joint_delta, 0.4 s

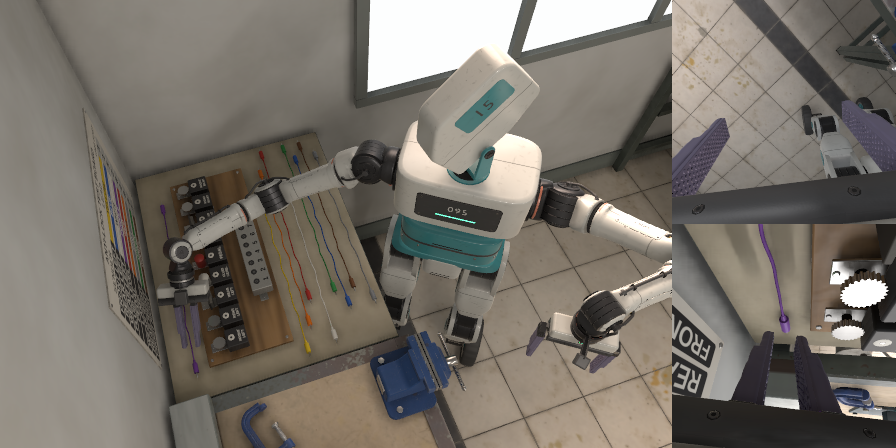R joints 20 56 11 59 82 -72 122, 540 -601 66, 65 27 -71, -38 92 0, 24. L joints 125 61 -102 108 112 -103 48, 400 300 281, 0 0 -100, 0 -100 0, 128. Torso joints 399. Base. Camera 973 -24 1576, -50 -17 -85, -29 96 -2

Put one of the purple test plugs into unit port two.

R524489481484488507497500 L500499500499500500499500 B500500500
